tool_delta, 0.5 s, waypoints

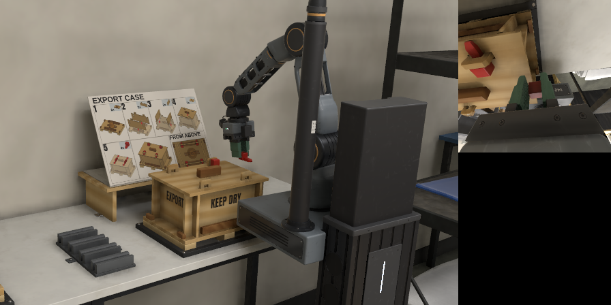R 64 526 1929, 11 99 -12, 75 -1 66, 23. Base. Camera 748, 1 26 96, 100 -5 0

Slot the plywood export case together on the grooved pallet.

R446421514502499505477 B500500500
